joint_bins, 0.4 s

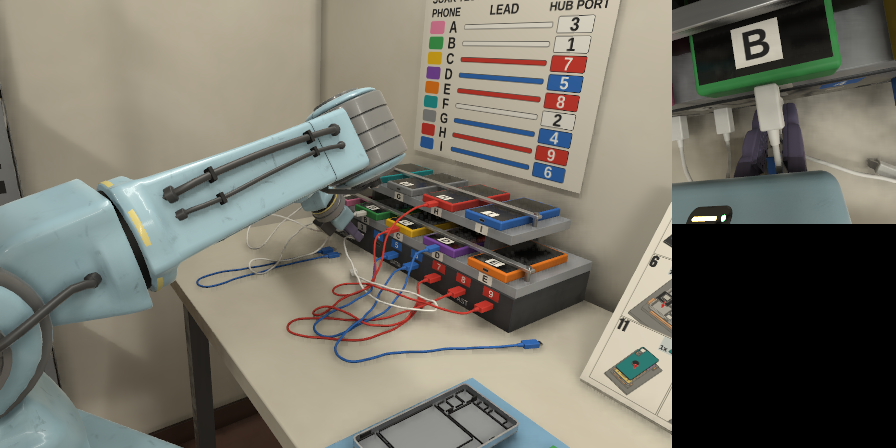R joints 27 77 62 79 84 -78 122, 781 -41 858, 57 -40 -72, -58 -81 -1, 15. Torso joints 529. Base. Camera -95 -330 1213, 88 33 -34, 37 -93 3

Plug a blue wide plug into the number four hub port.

127 128 127 128 127 126 131 106 128 128 128 128
